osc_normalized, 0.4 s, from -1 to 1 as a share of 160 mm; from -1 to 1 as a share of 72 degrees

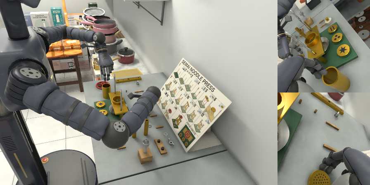R 564 -87 15, 0 0 -100, 29 96 0, 55, tips 15 11 125, 24 81 126, 6 81 125, -10 40 66, -21 39 60. L 394 179 123, 0 1 -100, -10 100 1, 65, tips 15 -7 125, 24 -87 126, 6 -87 125, -10 -40 66, -22 -39 60. Base. Camera 224 -850 726, 29 76 -57, 94 -34 4

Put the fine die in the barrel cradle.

[0.000, 0.000, 0.000, 0.000, 0.000, 0.000, 0.33, 0.000, 0.017, 0.000, 0.001, -0.034, 0.000, 0.000, -0.020, 0.000, 0.000, 0.000, 0.000, 0.000, 0.000, 0.000, 0.000, 0.000, 0.000, 0.000, 0.000, 0.000, -0.36, 0.000, 0.000, 0.000, 0.000, 0.000, 0.000, 0.000, 0.000, 0.000, 0.000, 0.000, 0.000, 0.000, 0.000, 0.000, 0.000, 0.000, 0.000]
